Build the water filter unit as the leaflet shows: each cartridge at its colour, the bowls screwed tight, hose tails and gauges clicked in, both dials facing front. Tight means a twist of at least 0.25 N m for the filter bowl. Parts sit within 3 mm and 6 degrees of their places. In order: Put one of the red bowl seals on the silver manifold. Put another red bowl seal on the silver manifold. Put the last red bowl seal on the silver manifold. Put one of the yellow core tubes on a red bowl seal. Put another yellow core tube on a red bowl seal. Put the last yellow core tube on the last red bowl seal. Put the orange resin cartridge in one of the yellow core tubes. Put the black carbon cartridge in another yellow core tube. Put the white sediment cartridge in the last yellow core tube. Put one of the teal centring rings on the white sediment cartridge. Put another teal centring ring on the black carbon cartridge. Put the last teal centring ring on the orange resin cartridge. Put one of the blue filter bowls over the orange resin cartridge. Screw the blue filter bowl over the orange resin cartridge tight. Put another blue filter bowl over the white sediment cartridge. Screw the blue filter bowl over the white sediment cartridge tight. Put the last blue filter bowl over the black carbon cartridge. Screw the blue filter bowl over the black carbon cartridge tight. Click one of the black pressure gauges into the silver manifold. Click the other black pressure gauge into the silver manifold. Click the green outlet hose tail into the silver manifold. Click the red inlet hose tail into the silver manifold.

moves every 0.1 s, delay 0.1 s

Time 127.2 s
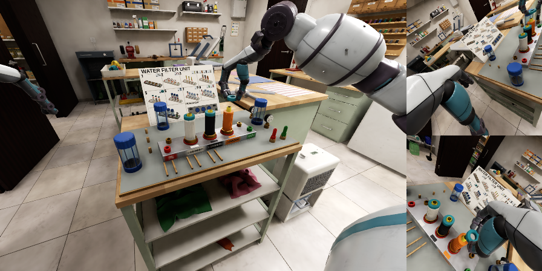C532 R527547399501600500432501574032t522533653i533585654m509584654e637539333 L388543335501600501487501401119t521514652i530370654m506370654e364559223

R498515500
R501512500
R501506500
hold
hold
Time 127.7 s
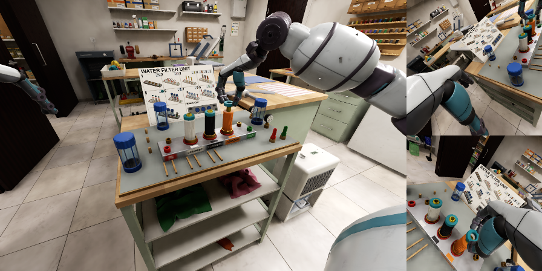C532 R525552399500600500433500574032t522533653i533585654m509584654e638541332 L388543335501600501487501401119t521514652i530370654m506370654e364559223

R499500500
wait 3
R501501500
R501502499
R501504499
R500505499
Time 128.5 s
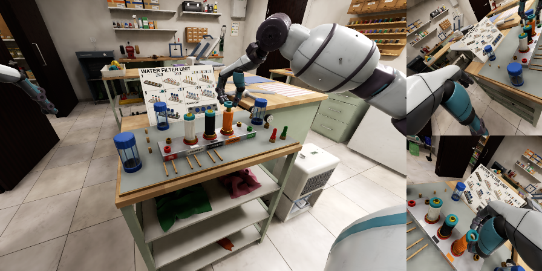C532 R526553398500600500433500574032t522533653i533585654m509584654e638542332 L388543335501600501487501401119t521514652i530370654m506370654e364559223

R500506500
R500506500
R500507500
R500507500
R500506500
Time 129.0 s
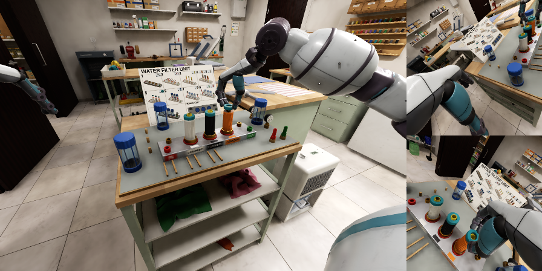C532 R525556398500600500433500574032t522533653i533585654m509584654e639543332 L388543335501600501487501401119t521514652i530370654m506370654e364559223

R500506500
R500505500t499513497i500494499
hold
hold
hold
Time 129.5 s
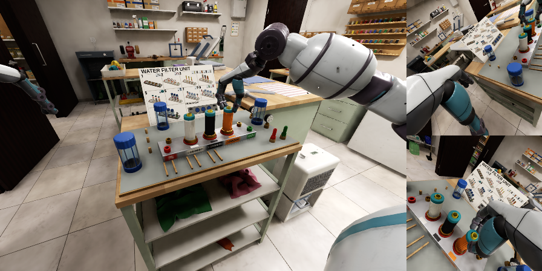C532 R526558398500600500433500574031t521533653i534585654m509585654e639544331 L388543335501600501487501401119t521514652i530370654m506370654e364559223

Rt500506499i499497500m500496499
Rt501500500i500501500m500499500
Rm500501500
Rt500500499i500501500
Rt500499500i500501500m500501500
Ri500501500m500501500
